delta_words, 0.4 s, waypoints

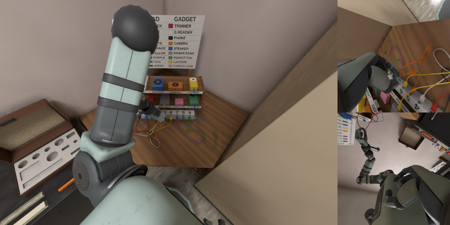R 104 528 -32, 1 -91 42, -94 14 32, 14, tips 15 21 91, 14 58 92, 6 36 62, -9 34 55. L -54 526 361, -5 92 38, -93 -18 32, 0, tips 16 -34 90, 16 -42 92, 5 -38 53, -8 -36 47. Base. Head 39 52. Camera 1510, 0 78 62, 100 0 0

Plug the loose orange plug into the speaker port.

R right 0 tipaway 0 open 1t501499500i500499500m500500500r500500499 L right 63 down 29 near 40 tipnear 5 cw 5 tipright 3t500491495i502509494m500500500r500500500 B500500500
